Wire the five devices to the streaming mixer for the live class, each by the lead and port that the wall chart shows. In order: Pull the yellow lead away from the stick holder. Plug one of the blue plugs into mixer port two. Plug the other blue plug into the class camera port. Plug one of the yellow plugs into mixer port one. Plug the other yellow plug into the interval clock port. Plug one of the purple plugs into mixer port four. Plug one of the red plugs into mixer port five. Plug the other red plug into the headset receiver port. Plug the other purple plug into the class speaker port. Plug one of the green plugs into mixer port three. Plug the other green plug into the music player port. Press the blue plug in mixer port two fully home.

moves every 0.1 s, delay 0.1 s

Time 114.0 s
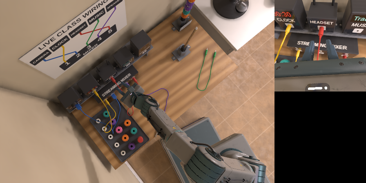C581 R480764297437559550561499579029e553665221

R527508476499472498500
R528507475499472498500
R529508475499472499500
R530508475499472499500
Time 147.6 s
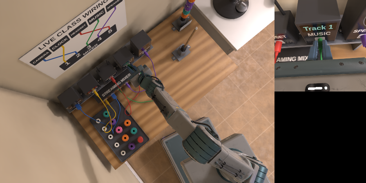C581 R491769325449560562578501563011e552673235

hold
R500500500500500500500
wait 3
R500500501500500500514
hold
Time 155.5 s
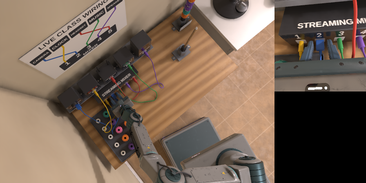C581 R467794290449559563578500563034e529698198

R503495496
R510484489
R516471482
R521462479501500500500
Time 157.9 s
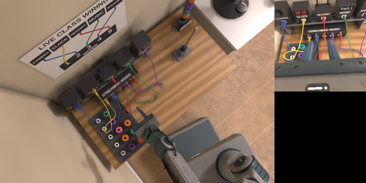C581 R496742265449557564578500562034e568656171

hold
hold
hold
hold
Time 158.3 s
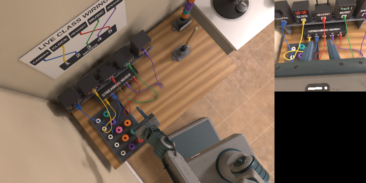C581 R496742265449557564578500562034e568656171

done
